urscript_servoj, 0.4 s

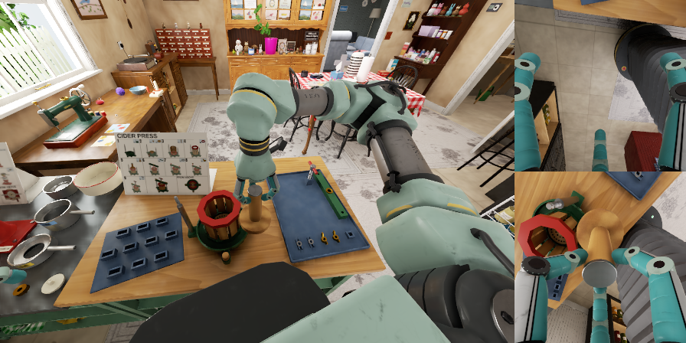R joints 100 36 -81 127 -116 120 60, 373 -123 321, 0 -1 -100, -99 15 -1, 32, tips 0 -25 146, 21 12 146, -20 11 146. L joints 102 79 -69 132 -125 148 -71, 294 381 364, 0 0 -100, 36 -93 0, 142, tips 0 82 147, 71 -41 147, -71 -41 147. Torso joints 430. Base. Head -22 43. Camera 105 -21 674, 67 -27 -69, -37 -93 1
servoj([1.7458, 0.6262, -1.4124, 2.2124, -2.0196, 2.0886, 1.0495]) # right
rq_move(197) # right
set_thumb([0.000, -0.025, 0.146]) # right
set_index([0.021, 0.012, 0.146]) # right
set_middle([-0.020, 0.011, 0.146]) # right
servoj([1.7763, 1.3873, -1.1987, 2.3055, -2.1893, 2.5788, -1.2453]) # left
rq_move(0) # left
set_thumb([0.000, 0.082, 0.147]) # left
set_index([0.071, -0.041, 0.147]) # left
set_middle([-0.071, -0.041, 0.147]) # left
set_torso([0.430])
set_base([0.000, 0.000, 0.0000])
set_head([-0.3773, 0.7531])

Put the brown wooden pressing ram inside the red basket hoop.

servoj([1.7580, 0.3831, -1.5173, 1.8060, -2.0475, 2.0084, 0.7532]) # right
rq_move(224) # right
set_thumb([0.000, -0.014, 0.141]) # right
set_index([0.008, 0.003, 0.140]) # right
set_middle([-0.006, 0.003, 0.139]) # right
servoj([1.7764, 1.3870, -1.1970, 2.3071, -2.1870, 2.5786, -1.2427]) # left
